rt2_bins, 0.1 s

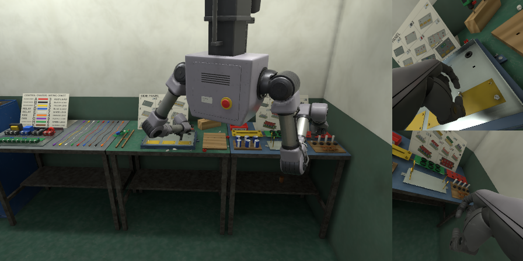R 461 -311 1007, 0 0 -100, 100 0 0, 11, tips 15 28 108, 22 65 109, 5 43 74, -11 40 66, -27 38 59. L 365 528 833, 0 9 -100, -76 -64 -6, 6, tips 16 -31 109, 22 -62 110, 5 -44 74, -11 -40 66, -27 -37 60. Base. Camera -905 -463 1599, 76 51 -40, 56 -83 -1

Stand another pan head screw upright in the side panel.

0 128 128 128 128 128 128 227 128 128 128 128 128 128 128 128 128 128 128 128 128 128 128 128 129 129 122 129 115 239 128 128 128 128 128 128 128 128 128 128 128 128 128 128 128 128 128 128
